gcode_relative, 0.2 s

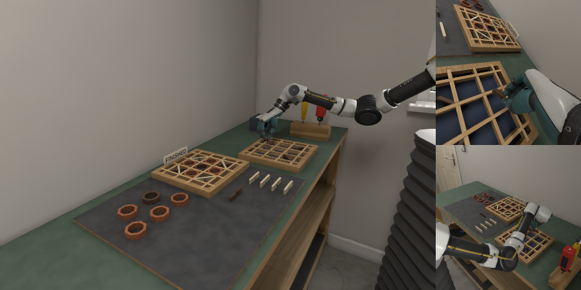R 556 -447 70, 1 13 -99, 98 20 3, 1, tips 15 40 124, 21 57 124, 3 55 125, -10 40 66, -21 39 59. Base. Camera 670 676 469, 9 -93 -36, -100 -9 -2

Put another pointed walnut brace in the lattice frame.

G91 G1 X-15.1 Y-24.6 Z-2.7 A1.0 B-0.6 C5.2 S0.0
